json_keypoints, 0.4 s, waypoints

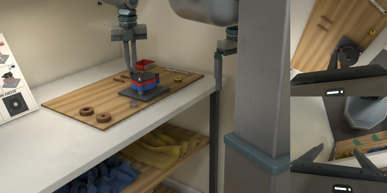R 415 -317 31, 0 0 -100, 0 100 0, 128. L 625 -7 90, 0 0 -100, -45 -89 0, 9. Base. Camera -481 466 486, 83 -39 -39, -45 -89 -7
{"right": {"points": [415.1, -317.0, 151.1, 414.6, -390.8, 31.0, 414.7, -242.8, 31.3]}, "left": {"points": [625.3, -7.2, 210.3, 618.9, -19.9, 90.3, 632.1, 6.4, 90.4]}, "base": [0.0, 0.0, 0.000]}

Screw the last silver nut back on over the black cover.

{"right": {"points": [415.0, -317.1, 151.2, 414.7, -391.0, 31.2, 414.8, -243.0, 31.3]}, "left": {"points": [625.4, -7.3, 210.9, 622.2, -28.9, 90.9, 628.9, 15.1, 91.0]}, "base": [-0.5, -0.2, 0.001]}
